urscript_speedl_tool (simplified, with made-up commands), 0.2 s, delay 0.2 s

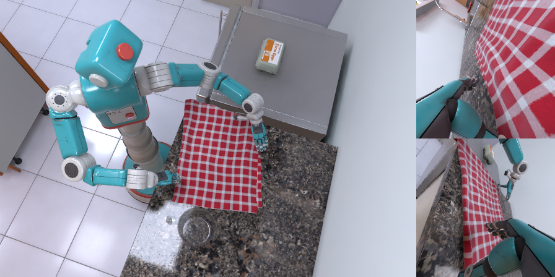R -115 1138 270, 10 98 -15, 87 -1 49, 63, tips 9 -8 81, 14 70 82, 3 70 83, -8 70 81, -18 69 67. L 218 1188 455, 19 98 0, -17 3 98, 63, tips 10 24 71, 14 -86 71, 3 -86 72, -8 -86 69, -20 -82 55. Camera 2122, 2 93 36, 100 -3 0

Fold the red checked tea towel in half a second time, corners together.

right: speedl(in_tool([-0.012, 0.025, 0.018, 0.03, 0.07, 0.13]), a=5)
right: rq_move(0)
right: set_thumb([0.000, 0.000, 0.000])
right: set_index([0.000, 0.000, 0.000])
right: set_middle([0.000, 0.000, 0.000])
right: set_ring([0.000, 0.000, 0.000])
right: set_little([0.000, 0.000, 0.000])
left: speedl(in_tool([0.018, 0.023, -0.004, -0.05, 0.05, -0.30]), a=5)
left: rq_move(0)
left: set_thumb([0.000, 0.004, -0.009])
left: set_index([0.000, -0.004, -0.012])
left: set_middle([0.000, -0.009, -0.010])
left: set_ring([0.000, -0.010, -0.005])
left: set_little([0.001, -0.005, -0.002])
